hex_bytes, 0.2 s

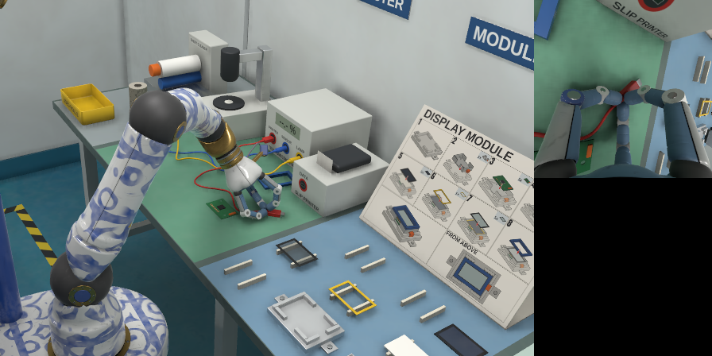R 52 840 1231, 58 81 -11, 24 -30 -92, 6, tips 0 -10 132, 10 5 132, -9 5 132. Base. Camera 847, 3 52 85, 100 -6 0

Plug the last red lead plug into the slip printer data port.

83781A7A6800800800FFF80080080080080080080C801803800800800
